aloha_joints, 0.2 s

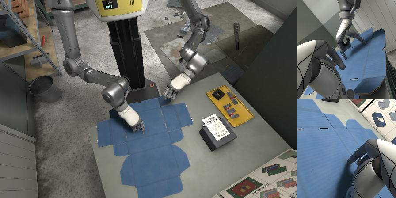R joints 20 15 -40 99 13 -66 17, 594 -44 16, 2 1 -100, 85 53 2, 69, tips 9 -10 132, 17 104 136, 7 47 80, -11 44 71. L joints 3 39 -25 122 60 -50 -26, 501 161 72, 17 -30 -94, -47 81 -35, 30, tips 14 -19 122, 16 -83 124, 7 -47 80, -11 -44 71. Torso joints 877. Base. Camera 896 -21 766, -51 9 -86, 22 97 -3
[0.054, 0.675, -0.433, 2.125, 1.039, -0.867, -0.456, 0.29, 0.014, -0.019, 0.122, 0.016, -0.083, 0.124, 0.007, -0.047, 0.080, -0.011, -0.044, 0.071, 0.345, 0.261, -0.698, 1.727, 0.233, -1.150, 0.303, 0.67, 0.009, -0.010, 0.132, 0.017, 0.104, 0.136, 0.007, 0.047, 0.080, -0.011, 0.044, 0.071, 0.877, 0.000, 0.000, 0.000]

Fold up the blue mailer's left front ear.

[0.043, 0.668, -0.448, 2.058, 1.070, -0.822, -0.532, 0.29, 0.015, -0.019, 0.122, 0.017, -0.083, 0.123, 0.007, -0.047, 0.080, -0.011, -0.044, 0.071, 0.344, 0.259, -0.701, 1.715, 0.236, -1.146, 0.302, 0.53, 0.010, -0.005, 0.133, 0.017, 0.098, 0.138, 0.007, 0.047, 0.080, -0.011, 0.044, 0.071, 0.877, 0.000, 0.000, 0.000]
